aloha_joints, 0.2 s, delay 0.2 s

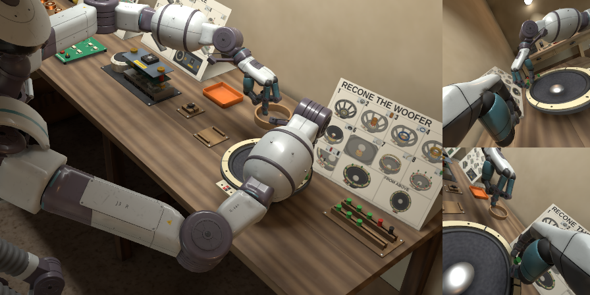R joints 95 31 -56 79 76 -67 -16, 890 -78 132, 3 5 -100, 59 80 6, 21, tips 21 38 153, 33 78 155, 9 82 155. L joints 111 50 -86 91 110 -37 -24, 841 121 167, 11 -32 -94, -57 75 -32, 0, tips 29 -54 100, 26 -59 153, 8 -55 93. Torso joints 426. Base. Camera 215 -1285 1172, 26 75 -60, 95 -30 3
[1.942, 0.866, -1.500, 1.582, 1.928, -0.637, -0.415, 0.00, 0.029, -0.054, 0.100, 0.026, -0.059, 0.153, 0.008, -0.055, 0.093, 1.660, 0.540, -0.972, 1.372, 1.329, -1.174, -0.280, 0.18, 0.021, 0.038, 0.153, 0.033, 0.078, 0.155, 0.009, 0.082, 0.155, 0.426, 0.000, 0.000, 0.000]

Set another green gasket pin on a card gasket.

[1.943, 0.861, -1.501, 1.580, 1.925, -0.636, -0.411, 0.00, 0.030, -0.055, 0.100, 0.025, -0.060, 0.154, 0.008, -0.054, 0.093, 1.679, 0.539, -0.964, 1.376, 1.335, -1.197, -0.271, 0.17, 0.021, 0.038, 0.153, 0.033, 0.078, 0.155, 0.009, 0.077, 0.155, 0.426, 0.000, 0.000, 0.000]
